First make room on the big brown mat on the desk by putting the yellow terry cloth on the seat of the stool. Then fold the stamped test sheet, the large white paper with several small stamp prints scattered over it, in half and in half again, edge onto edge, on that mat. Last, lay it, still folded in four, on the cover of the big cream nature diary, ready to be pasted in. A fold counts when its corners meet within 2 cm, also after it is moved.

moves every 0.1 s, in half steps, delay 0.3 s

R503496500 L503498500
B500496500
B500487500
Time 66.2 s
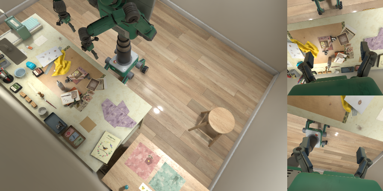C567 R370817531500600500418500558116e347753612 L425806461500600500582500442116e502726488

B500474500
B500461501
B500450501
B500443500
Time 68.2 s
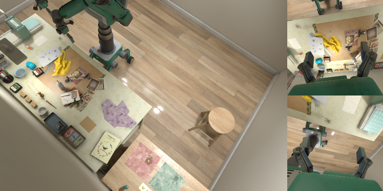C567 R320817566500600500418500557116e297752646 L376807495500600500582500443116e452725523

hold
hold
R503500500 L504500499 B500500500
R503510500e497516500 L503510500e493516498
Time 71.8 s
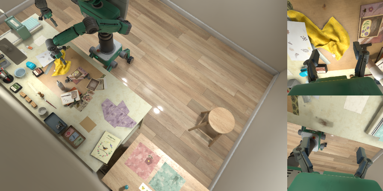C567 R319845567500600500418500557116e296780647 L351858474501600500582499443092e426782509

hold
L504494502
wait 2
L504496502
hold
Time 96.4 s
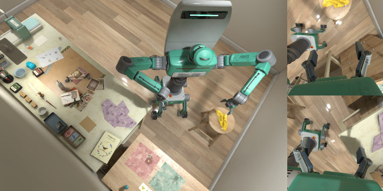C567 R562845377500600500400500492116e493780424 L700844373500600500535500406100e744759439

B499498498
B495491492
B489480484
B483469476
B478459469
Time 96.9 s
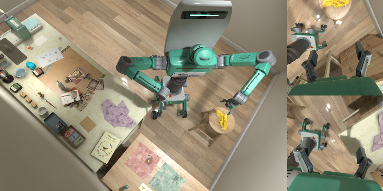C567 R561845378500600500400500492116e492780425 L700845373500600500534500406100e744759439

B474452463
B471448459
B469447456
B468446455
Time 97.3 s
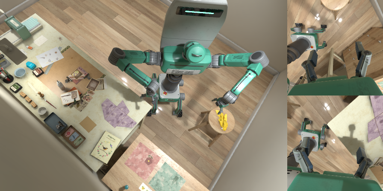C567 R539845391500600500400500500116e476781441 L677845375500600500527500404100e728758437

B469447456
B471450459
B474455463
B478461468
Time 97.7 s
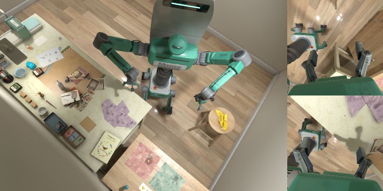C567 R503845416500600500401500514116e448781473 L637844382500600500513500401100e698758436

B483470475
B489480483
B495490492
B498494495
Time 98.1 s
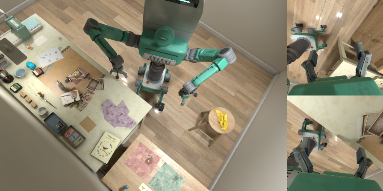C567 R477845440501600500403501524116e429780504 L607844391501600500503500400100e673759439

B497488490
B494475482
B490462474
B487452467
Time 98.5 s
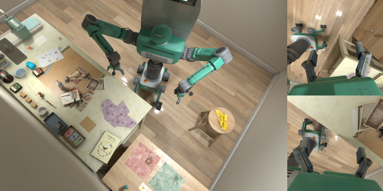C567 R473845445500600500404500527116e425779513 L601845393500600500500500400100e666759440

B485445462
B483441458
B482440455
B481441454
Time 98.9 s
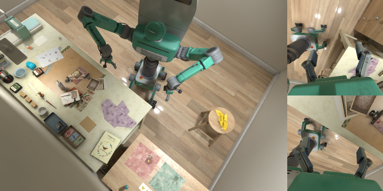C567 R452845464500600500407500536116e411781533 L575845400500600500491500400100e645758441

B482443456
B484447460
B486453464
B488461470
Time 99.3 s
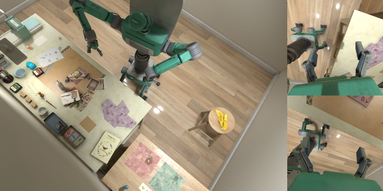C567 R422845496500600500412500548116e392781570 L535844417500600500478500403100e612758447

B492470478
B495482487
B499492494
B502493494
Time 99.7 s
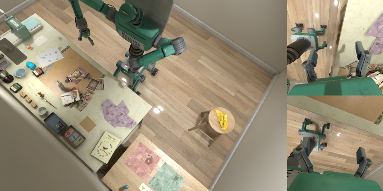C567 R404845523501600500418501557116e381780600 L508844432501600500468500405100e587759454

B506484488
B510471480
B513459472
B516449466
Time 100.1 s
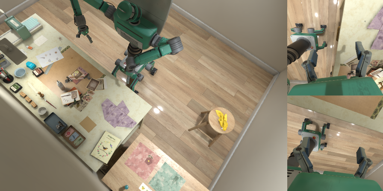C567 R401845527499600500419499559116e379779607 L503845434499600500465500406100e581759456

B518444461
B519441457
B519440455
B518441456
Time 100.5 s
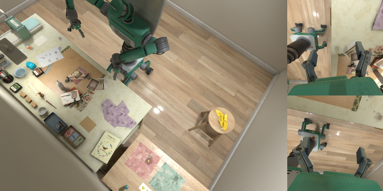C567 R379845545500600500425500566116e366781626 L472845442500600500457500410100e554758457

B518443458
B517447461
B515454466
B512463472
